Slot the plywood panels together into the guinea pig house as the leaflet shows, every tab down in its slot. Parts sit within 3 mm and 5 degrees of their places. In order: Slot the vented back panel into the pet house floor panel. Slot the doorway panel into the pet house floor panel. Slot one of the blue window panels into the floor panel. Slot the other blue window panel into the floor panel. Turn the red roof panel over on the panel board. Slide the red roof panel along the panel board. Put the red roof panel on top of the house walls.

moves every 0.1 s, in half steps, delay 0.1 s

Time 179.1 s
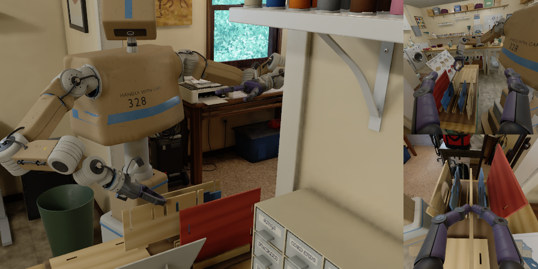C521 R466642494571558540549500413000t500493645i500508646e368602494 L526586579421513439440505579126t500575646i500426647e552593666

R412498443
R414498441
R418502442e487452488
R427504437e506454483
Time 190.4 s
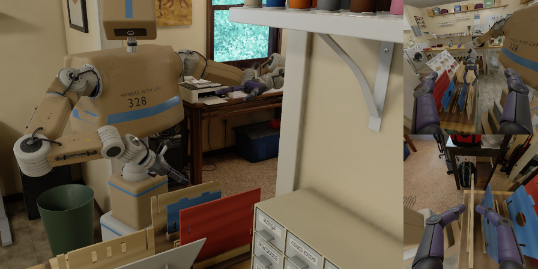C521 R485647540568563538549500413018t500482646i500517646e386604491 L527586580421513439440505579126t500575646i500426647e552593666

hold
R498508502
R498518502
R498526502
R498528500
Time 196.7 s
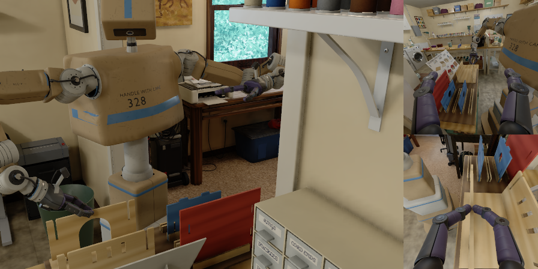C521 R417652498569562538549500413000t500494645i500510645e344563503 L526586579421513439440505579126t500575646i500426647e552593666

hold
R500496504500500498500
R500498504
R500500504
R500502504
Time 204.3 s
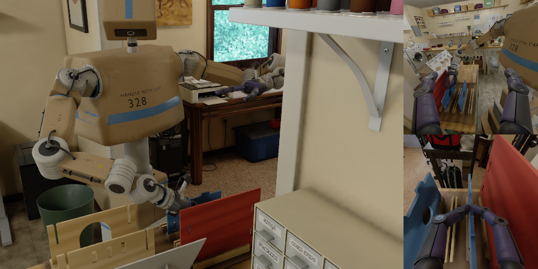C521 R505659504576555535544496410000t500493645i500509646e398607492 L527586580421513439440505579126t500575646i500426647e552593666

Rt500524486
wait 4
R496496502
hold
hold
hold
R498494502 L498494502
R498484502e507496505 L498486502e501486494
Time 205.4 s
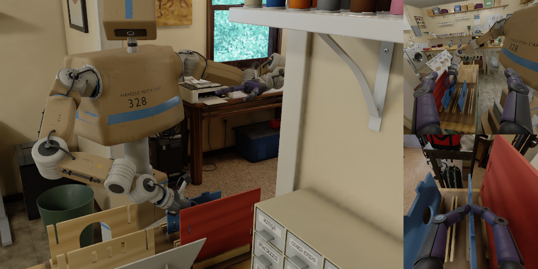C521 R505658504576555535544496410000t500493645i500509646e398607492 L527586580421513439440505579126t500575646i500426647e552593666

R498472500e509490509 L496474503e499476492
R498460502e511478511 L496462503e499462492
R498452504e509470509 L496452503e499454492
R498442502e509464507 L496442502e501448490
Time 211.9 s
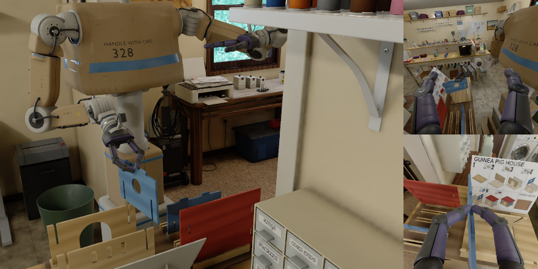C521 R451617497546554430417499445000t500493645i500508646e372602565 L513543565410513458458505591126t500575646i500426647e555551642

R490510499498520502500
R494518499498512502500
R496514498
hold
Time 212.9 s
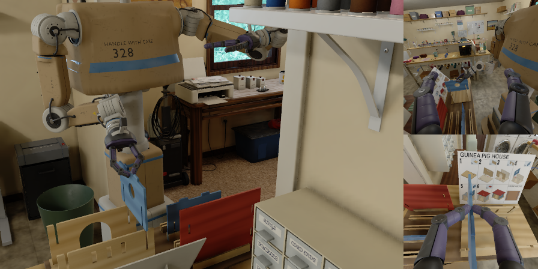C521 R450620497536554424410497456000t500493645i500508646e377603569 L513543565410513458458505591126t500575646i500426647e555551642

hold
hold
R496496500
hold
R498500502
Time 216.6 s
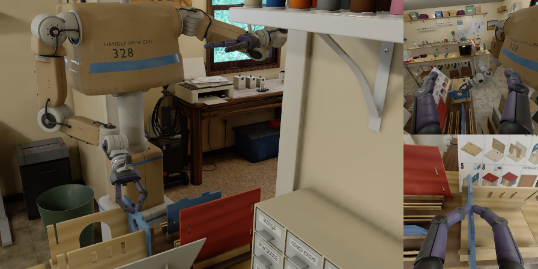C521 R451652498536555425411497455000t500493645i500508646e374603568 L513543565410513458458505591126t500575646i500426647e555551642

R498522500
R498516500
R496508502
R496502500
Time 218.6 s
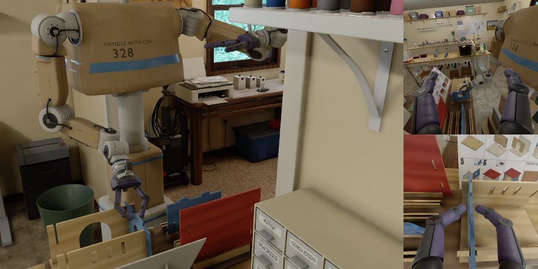C521 R451654498536555425411497455017t500483646i500516646e374603569 L513543565410513458458505591126t500575646i500426647e555551642

R500438502500498500500e491498491
R507440507500488500500
R515452513500478500500
R520472518500470500500
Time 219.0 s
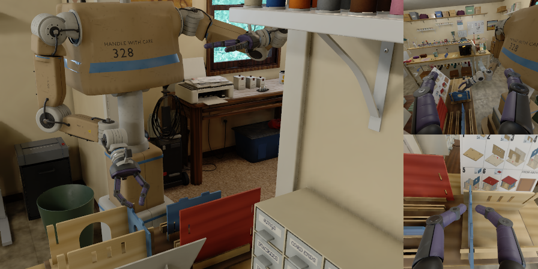C521 R453643499540555427413497450017t500483646i500517646e370602566 L513543565410513458458505591126t500575646i500426647e555551642

R522488520500466500500t500499500
R524496520500462500500
R524498522502460500500
R524498522502462500500
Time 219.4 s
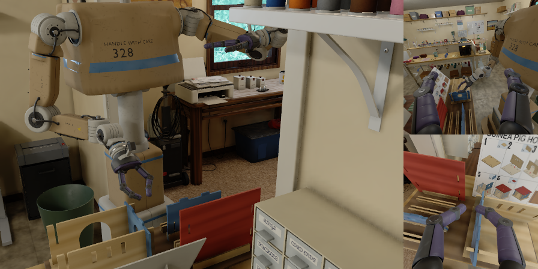C521 R458640503556556439428496431018t500482646i500517646e362600560 L513543565410513458458505591126t500575646i500426647e555551642

R524498522502462502500
R526500521502462502500e482482445
R526498519502462500500
R526498519502460500500
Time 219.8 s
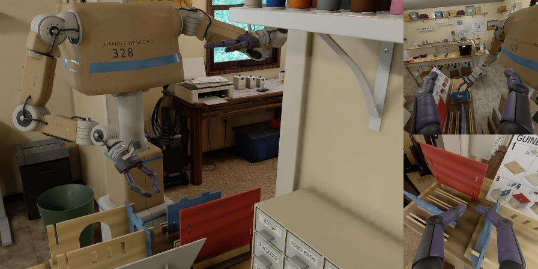C521 R464640507567557453445496416018t500482646i500517646e359598553 L513543565410513458458505591126t500575646i500426647e555551642

R526498521502460500500
R526498521502462502500
R526498521502462502500
R526498519504462502500
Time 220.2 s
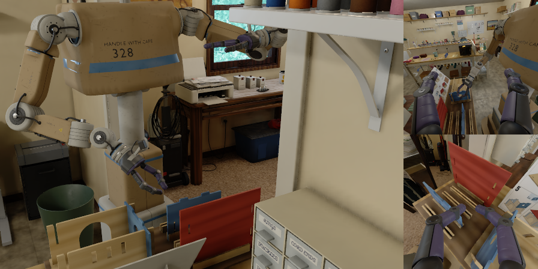C521 R470641512577558473469496405018t500482646i500517646e359595544 L513543565410513458458505591126t500575646i500426647e555551642

R528498519504460502500
R528498519502460502500
R528498521502460502500
R528496521502462502500
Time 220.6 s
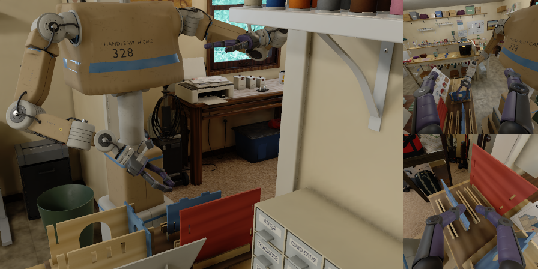C521 R476641516581559494495497400018t500482646i500517646e365592535 L513543565410513458458505591126t500575646i500426647e555551642

R528496521502462502500
R528496521502462502500
R528496521502462502500
R528498521502464502500
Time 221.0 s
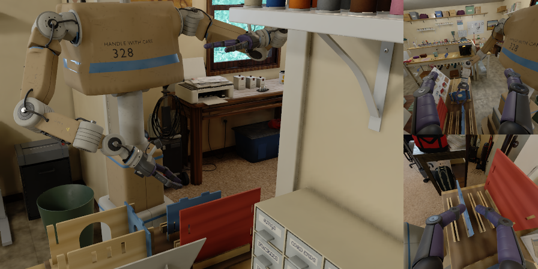C521 R483641522578560519525498403018t500482646i500517646e379586526 L513543565410513458458505591126t500575646i500426647e555551642

R528502519502466502500
R528518519502472502500
R526532517500478502500
R520534514500488500500
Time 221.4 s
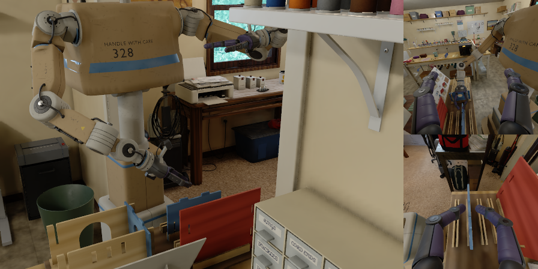C521 R489644526571560537546500411018t500482646i500517646e395580523 L513543565410513458458505591126t500575646i500426647e555551642

R511526509
R503514506
hold
hold
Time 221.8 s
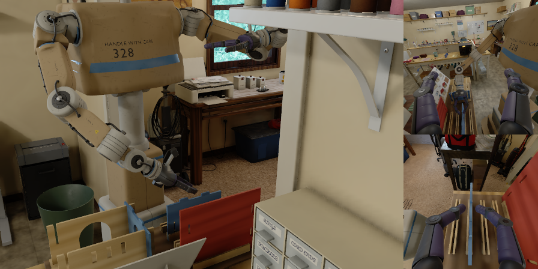C521 R492649527570560539549500413018t500482646i500517646e401579525 L513543565410513458458505591126t500575646i500426647e555552642

hold
hold
R496498502
R496504502500498500500
R496514504
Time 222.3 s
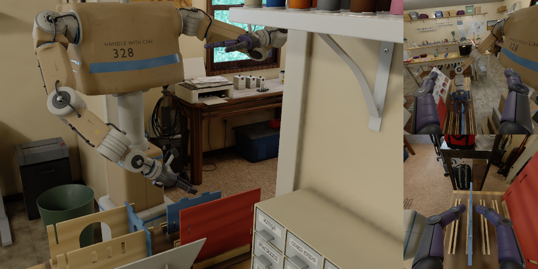C521 R492649527570560539549500413018t500482646i500517646e402579525 L513543565410513458458505591126t500575646i500426647e555551642

R496524504
R496532504
R496532504e557484522
R496524504e551486525
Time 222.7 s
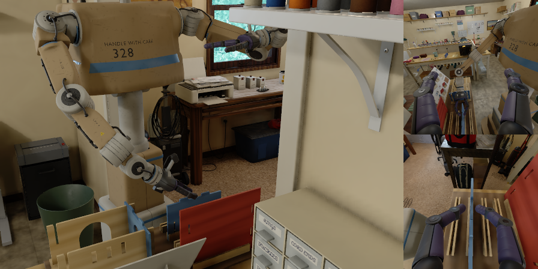C521 R492655528570559540550500413018t500482646i500517646e411577528 L513543565410513458458505591126t500575646i500426647e555551642

R494514503e538492522
hold
hold
hold
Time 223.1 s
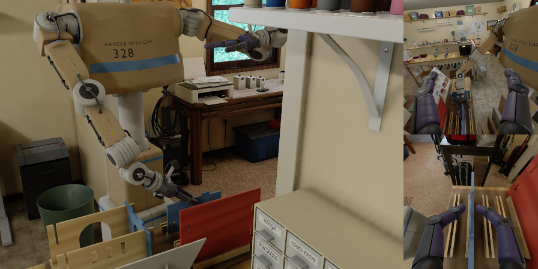C521 R492659528570560540550500413018t500482646i500517646e416576531 L513543565410513458458505591126t500575646i500426647e555552642

Rt500505500i500496501
hold
Rt500505500i500496500
Rt500505500i500494500
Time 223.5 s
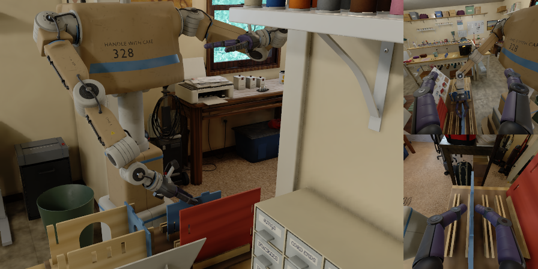C521 R492659528570560540550500413011t500486646i500514647e416576531 L513543565410513458458505591126t500575646i500426647e555552642

Rt500505500i500494500
Rt500505500
Rt500501499i500498499
Rt500510495i500484492
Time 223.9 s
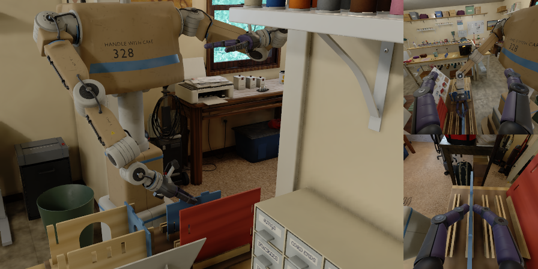C521 R492659528570560540550500413003t500491647i500510648e416576531 L513543565410513458458505591126t500575646i500426647e555552642

Rt500520489i500470482
Rt500526484i500462474
Ri500464475
Ri500463475
Rt500525485
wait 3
R494480505e476502482
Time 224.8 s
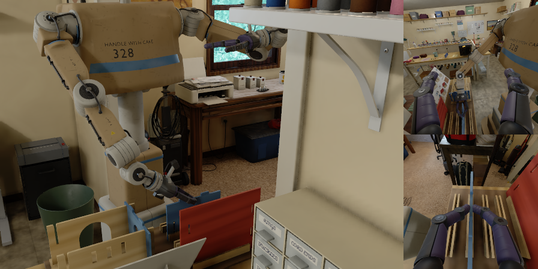C521 R492659528570560540550500413000t500492645i500508646e416576531 L513543565410513458458505591126t500575646i500426647e555552642

R495462507e447510469
R494438503500500500500e424518465
R492424501
R492410503
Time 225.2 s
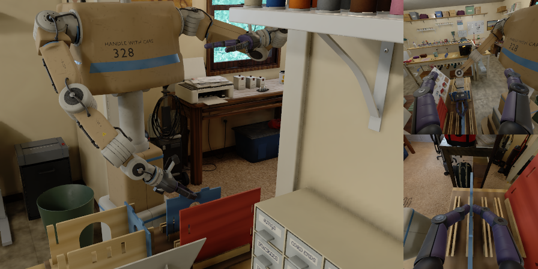C521 R492653528569560539549500413000t500492645i500508646e405578526 L513543565410513458458505591126t500575646i500426647e555551642

R497404506
R498402504
R496402500502500498500
R483404494502506498500
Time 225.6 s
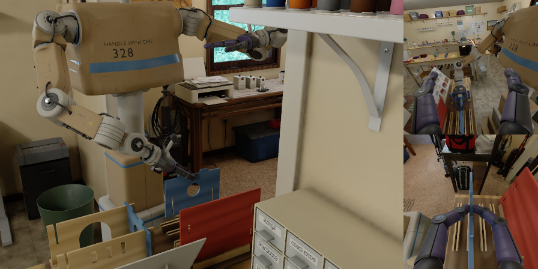C521 R491633528569561539549500413000t500492645i500508646e393579521 L513543565410513458458505591126t500575646i500426647e555551642

R469410489500512500500
R448430479500522500500
R432450469502530498500
R422474464502534498500
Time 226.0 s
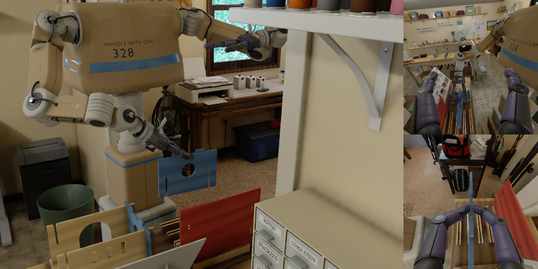C521 R486618525573561532541499409000t500492645i500508646e384579519 L513543565410513458459505591126t500575646i500426647e555551642

R422488462502536498500
R424496462500536498500
R422498462500538500500
R424498464500536500500
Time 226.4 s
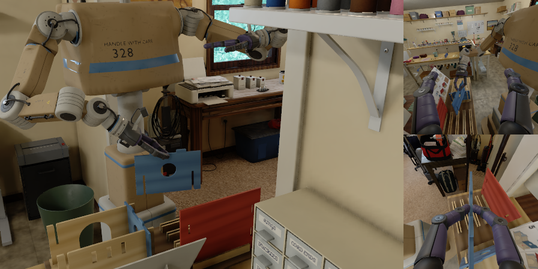C521 R470615516579560513516500401000t500492645i500508646e364582523 L513543565410513458458505591126t500575646i500426647e555551642

R424498462500536500500
R426498461500536498500
R428498461500536498500
R426500459500538500500
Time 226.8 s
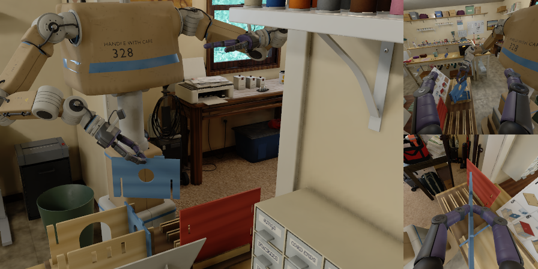C521 R453615506579560490488500401000t500493645i500508646e344580531 L512543565410513458458505591126t500575646i500426647e555551642

R425498457500538500500
R427498457500538500500
R429498457498538500500
R429498455498538500500
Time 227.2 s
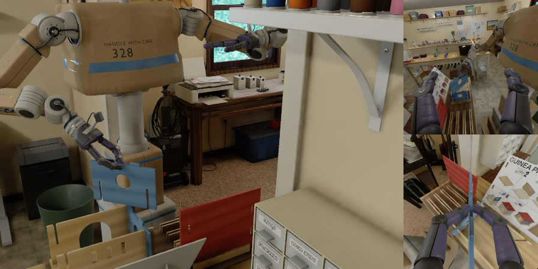C521 R438615496574560470462500408000t500493645i500508646e332577538 L512543565410513458458505591126t500575646i500426647e555551642

R429498455498538500500
R429498453500538500500
R431498453500538500500
R431498453498538500500
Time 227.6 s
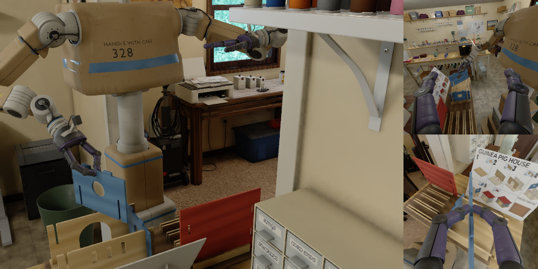C521 R424615486564560452439500420000t500493645i500508646e326574544 L512543565410513458458505591126t500575646i500426647e555551642

R431498453498538500500
R433498455500538500500
R437498458500536500500
R446506463498530500500
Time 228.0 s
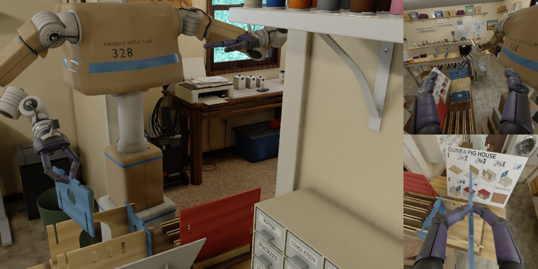C521 R409615475549560437421500439000t500493645i500508646e324575549 L512543565410513458458505591126t500575646i500426647e555551642

R457514472498524502500
R474522485
R492522497500506500500
R498516502
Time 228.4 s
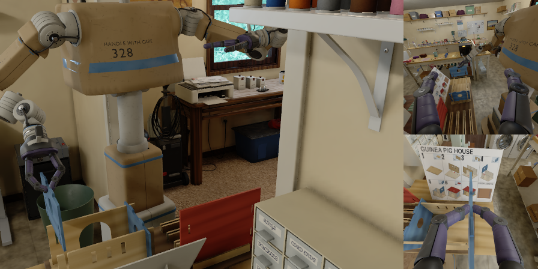C521 R402618470540560431413500450000t500493645i500508646e325578552 L512543565410513458458505591126t500575646i500426647e555551642

hold
hold
hold
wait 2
R503496506
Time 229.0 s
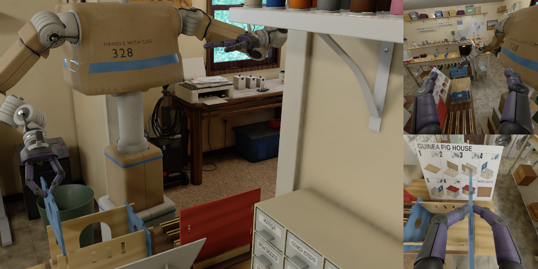C521 R402621470539560430413500451000t500493645i500508646e326579553 L512543565410513458458505591126t500575646i500426647e555551642

hold
hold
hold
R502502504498502500500
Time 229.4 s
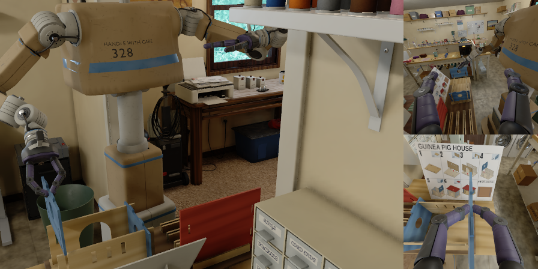C521 R402621470539560430413500451000t500493645i500508646e326579553 L512543565410513458458505591126t500575646i500426647e555551642

R507506505
R509506507496504502500
R509504507496504502500
hold
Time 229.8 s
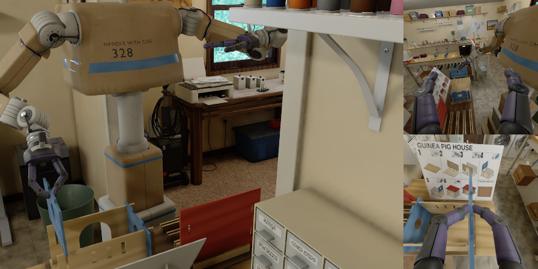C521 R404622471537559429412498453000t500493645i500508646e329583555 L512543565410513458458505591126t500575646i500426647e555551642

hold
hold
R500498502
R500500502
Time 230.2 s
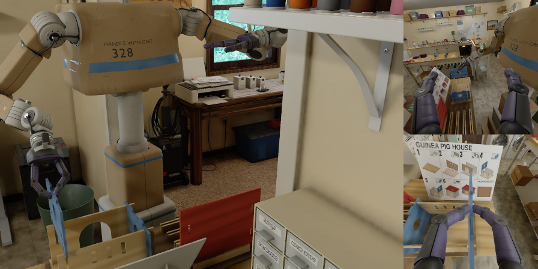C521 R404623471537559428412498453000t500493645i500508646e330583556 L512543565410513458458505591126t500575646i500426647e555551642

R500502502
R500506504
R500510504
R500514504
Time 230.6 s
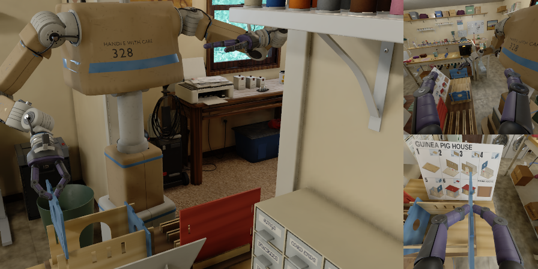C521 R404624471537559428412498453000t500493645i500508646e330584557 L512543565410513458458505591126t500575646i500426647e555551642

R498520502
R498526502
R498532502e510510503
R500534502e510510503
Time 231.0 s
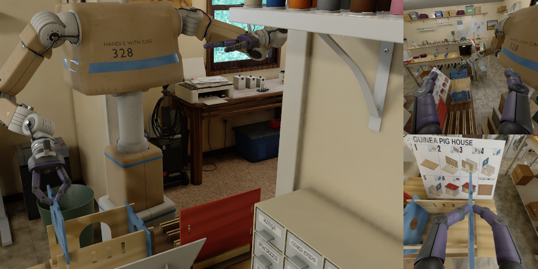C521 R404629471537559428412498453000t500493645i500508646e332586558 L512543565410513458458505591126t500575646i500426647e555551642

R498534502
R498530502
R498526504
R500520504
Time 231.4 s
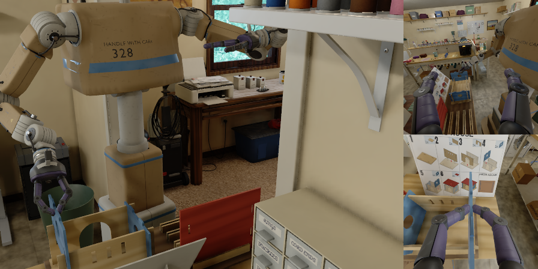C521 R404637471537559428412498453000t500493645i500508646e334588559 L512543565410513458458505591126t500575646i500426647e555551642

R500516502
R498512502
R498512502
R498516502
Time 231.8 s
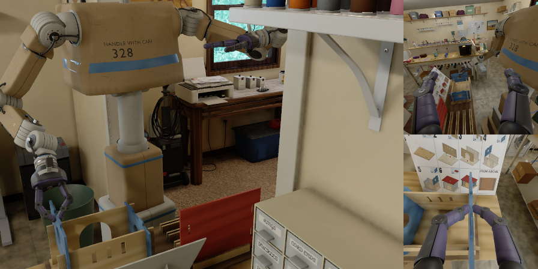C521 R404640471537559428412498453000t500493645i500508646e336589560 L512543565410513458458505591126t500575646i500426647e555551642

R498522502
R500526502
R500530502
R498532502
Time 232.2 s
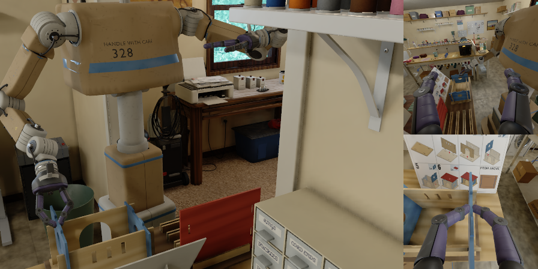C521 R404646471537559428412498453000t500493645i500508646e338591560 L512543565410513458458505591126t500575646i500426647e555551642

R498534502
R498532504
R500526504t500524486i500463474
R498520502
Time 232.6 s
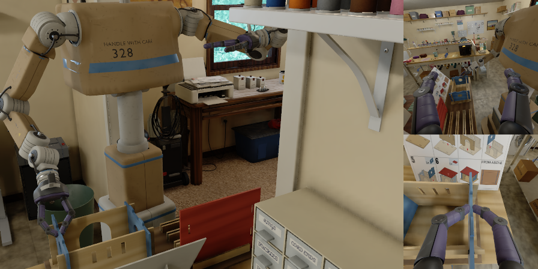C521 R404653471537559428412498453000t500493645i500508646e341593561 L512543565410513458458505591126t500575646i500426647e555551642

R500514502
R500510502
hold
hold
